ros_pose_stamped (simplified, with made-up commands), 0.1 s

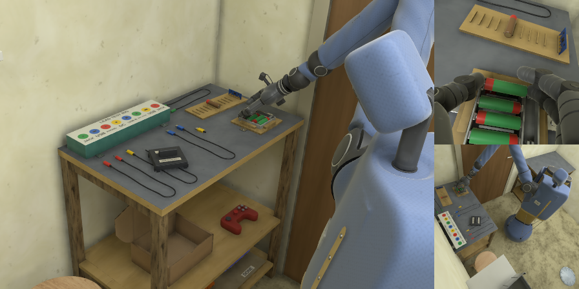R 416 -919 56, 65 -34 -68, -35 -93 13, 54, tips 0 -44 176, 15 24 175, -15 42 179. Base. Camera 257 765 858, 14 -86 -50, -98 -19 6
pose: {position: {x: 0.4155, y: -0.9187, z: 0.0559}, orientation: {x: 0.907, y: -0.138, z: 0.375, w: 0.129}}
gripper: {position: 0.0539}
thumb: {thumb_x: 0.0000, thumb_y: -0.0436, thumb_z: 0.1762}
index: {index_x: 0.0152, index_y: 0.0238, index_z: 0.1753}
middle: {middle_x: -0.0152, middle_y: 0.0418, middle_z: 0.1790}
base: {forward: 0.0000, left: 0.0000, turn_left: 0.000}

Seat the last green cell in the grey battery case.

pose: {position: {x: 0.4122, y: -0.9240, z: 0.0669}, orientation: {x: 0.908, y: -0.130, z: 0.369, w: 0.147}}
gripper: {position: 0.0632}
thumb: {thumb_x: 0.0000, thumb_y: -0.0491, thumb_z: 0.1762}
index: {index_x: 0.0152, index_y: 0.0344, index_z: 0.1758}
middle: {middle_x: -0.0152, middle_y: 0.0462, middle_z: 0.1785}
base: {forward: 0.0000, left: -0.0001, turn_left: 0.000}
